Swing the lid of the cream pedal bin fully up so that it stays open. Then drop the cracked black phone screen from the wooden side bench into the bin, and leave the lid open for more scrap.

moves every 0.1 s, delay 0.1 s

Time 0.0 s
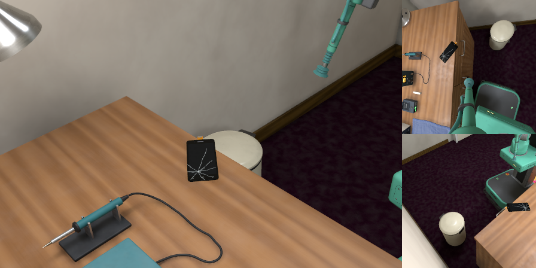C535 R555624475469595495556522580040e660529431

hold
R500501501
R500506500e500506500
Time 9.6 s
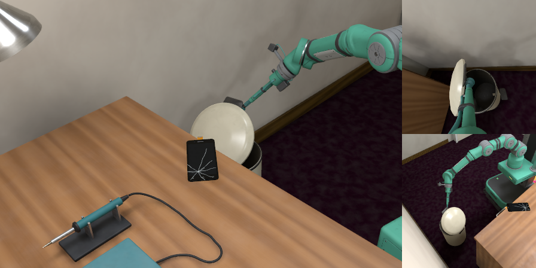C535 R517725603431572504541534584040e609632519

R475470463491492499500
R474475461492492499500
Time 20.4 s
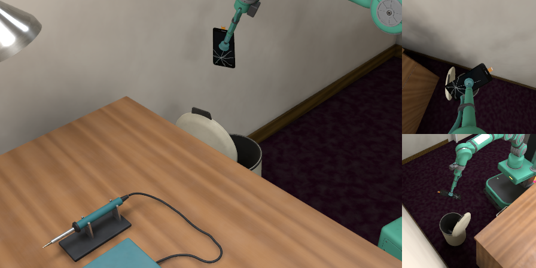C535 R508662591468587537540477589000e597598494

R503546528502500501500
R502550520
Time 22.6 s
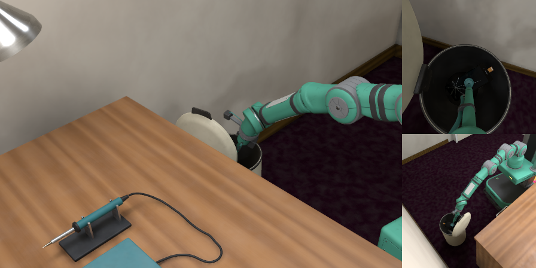C535 R509788601469588537540477589000e585671512

R499518501
hold
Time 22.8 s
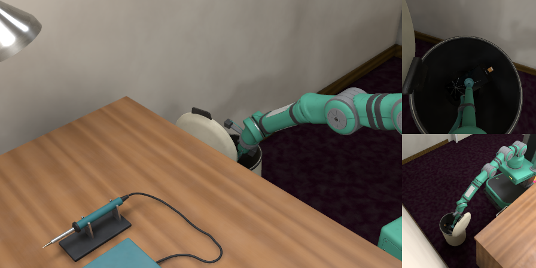C535 R509794602469587537540477589000e585676511

R500501500
hold
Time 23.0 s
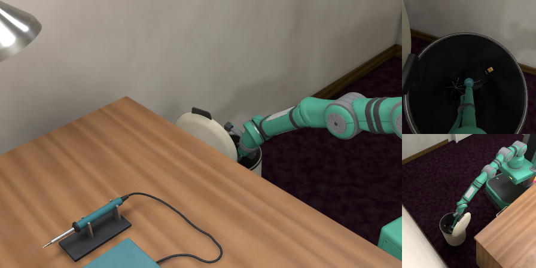C535 R509795602468587538540476589000e585676511

hold
hold
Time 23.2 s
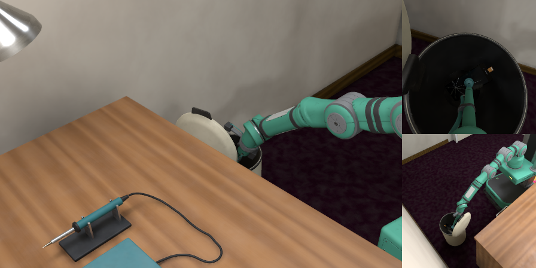C535 R509795602468587538540476589000e585676511

R500500500499500500530
hold
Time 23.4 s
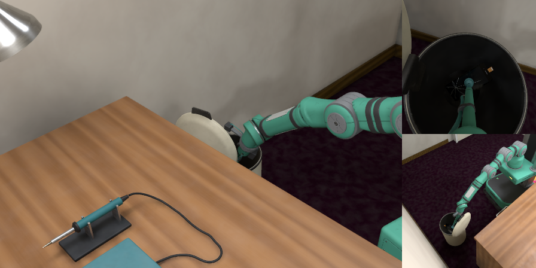C535 R509795601468587537540477589000e585676512

hold
hold
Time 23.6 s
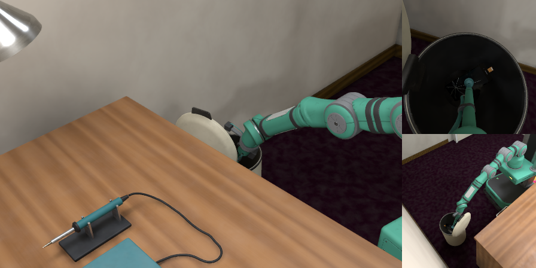C535 R509795602468588537540477589040e585676512

hold
hold
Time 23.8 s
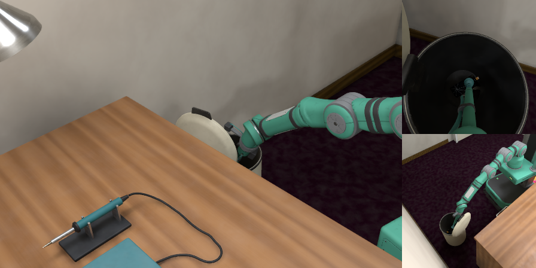C535 R509795602469588537540477589040e585676512

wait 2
R500497500
R500487500
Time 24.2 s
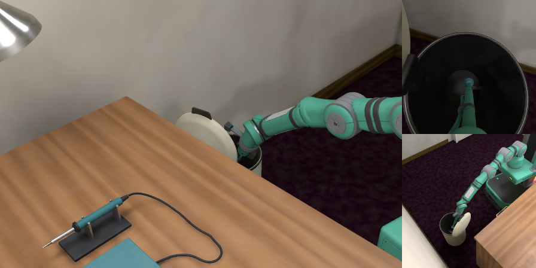C535 R509795602469588537540477589040e585676512

R500475500
R500461500
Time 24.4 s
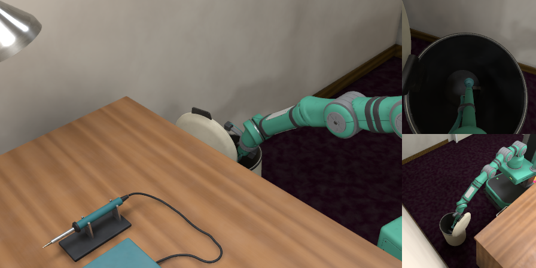C535 R508792602468587537540477589040e585671512

R501453499
R501447500
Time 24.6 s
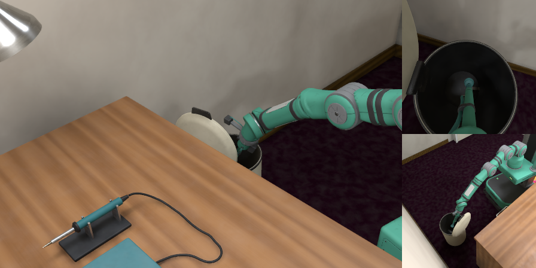C535 R508783602468587537540477589040e585661511

R502447501500500499500e504463494
R503446503
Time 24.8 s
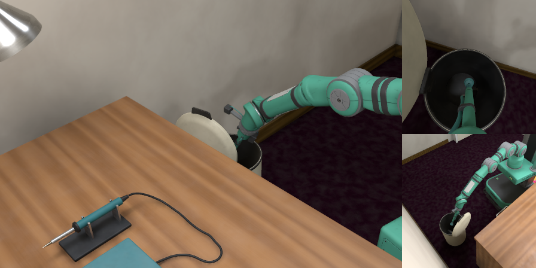C535 R509772602468587537540477589040e586652510

R504446504499500499500
R506447507
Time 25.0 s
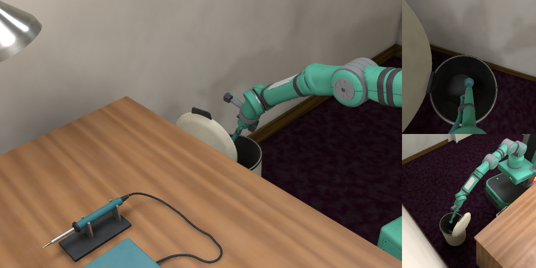C535 R509760603468587538540476588040e588644509

R507448509499501499500
R507450509
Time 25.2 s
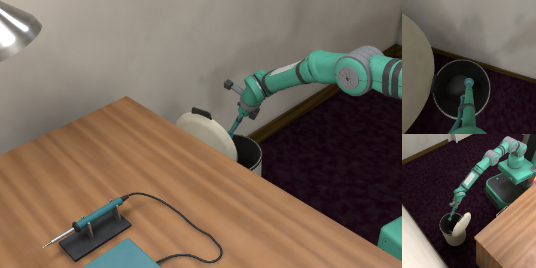C535 R511749604469587537540476589040e590637509

R507454508499500498500
R505464506
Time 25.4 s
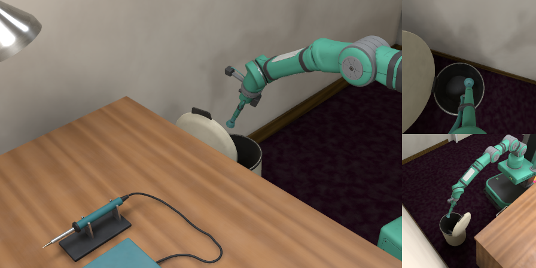C535 R512738606470588537540477588040e591632509

R504475504
R503488502
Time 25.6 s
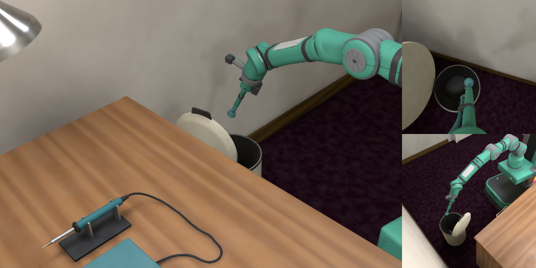C535 R513732608471588537540477589040e592629509

hold
R500499499
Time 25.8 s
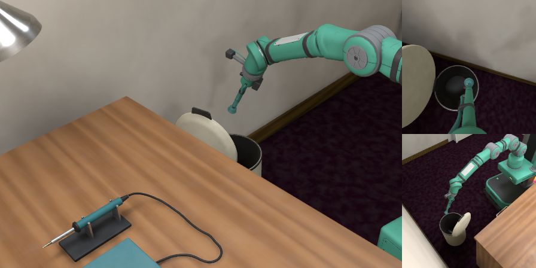C535 R513730608471588537540477589040e592629509

hold
hold
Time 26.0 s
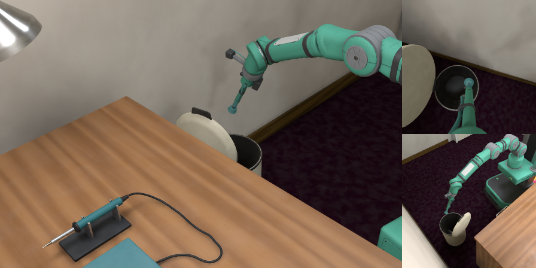C535 R513730608471588537540477589040e592629509

hold
R501498499
R502497499
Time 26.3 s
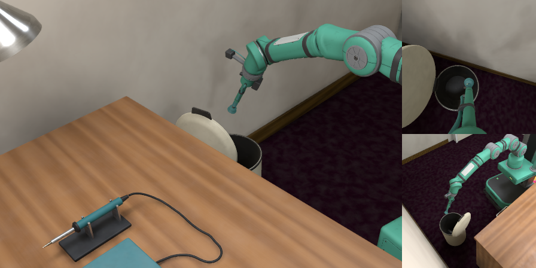C535 R513730608471588537540477589040e592629509

hold
hold
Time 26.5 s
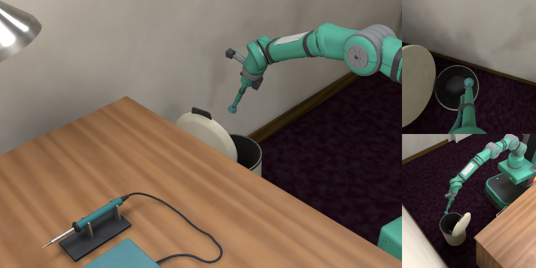C535 R513729608471588537540476589040e592628509

hold
hold
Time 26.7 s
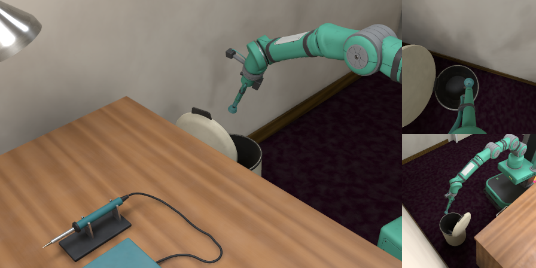C535 R514729608471588537540477589040e592628509

hold
hold
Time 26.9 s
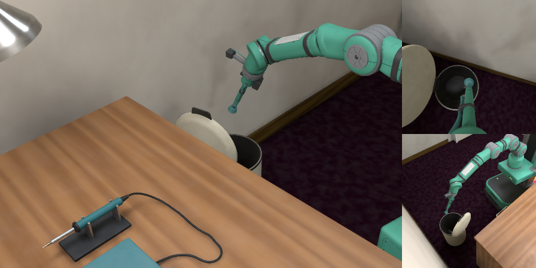C535 R514729608471588537540477589040e592628509

hold
hold
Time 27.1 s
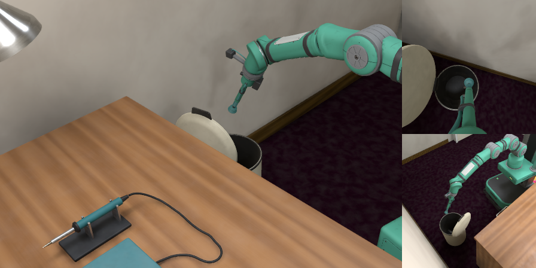C535 R514729608471588537540477589040e592628509

hold
hold
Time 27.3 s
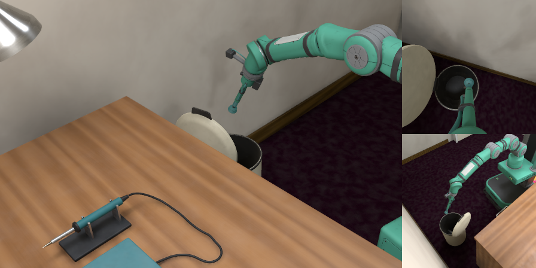C535 R514729608471588537540477589040e592628509

done
